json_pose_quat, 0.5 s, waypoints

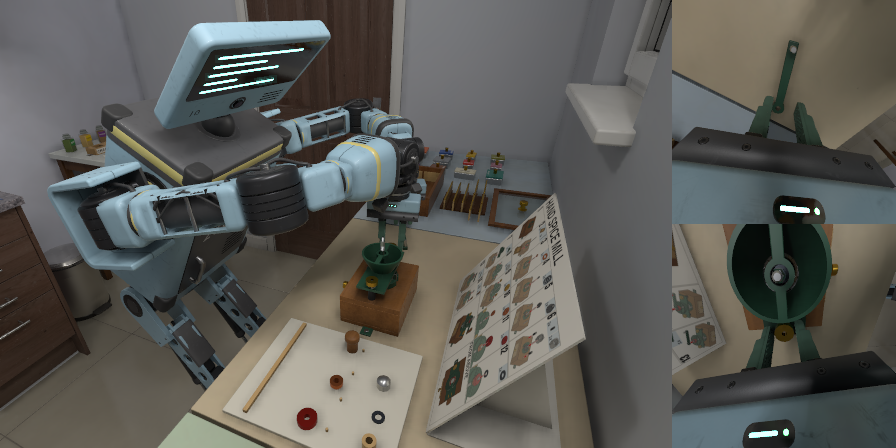R 509 70 124, 0 -4 -100, -99 -17 1, 30. L 473 320 59, 0 0 -100, -94 -34 0, 30. Base. Camera 704 -645 577, -37 80 -48, 91 41 -3
{"right": {"position": [0.509, 0.070, 0.124], "rotation": [0.017, 0.764, -0.644, 0.014], "gripper": 0.030}, "left": {"position": [0.473, 0.320, 0.059], "rotation": [0.000, -0.818, 0.575, -0.001], "gripper": 0.030}, "base": [0.000, 0.000, 0.000]}

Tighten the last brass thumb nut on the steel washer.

{"right": {"position": [0.509, 0.071, 0.150], "rotation": [0.020, 0.903, -0.428, 0.010]}, "left": {"position": [0.472, 0.320, 0.059]}}
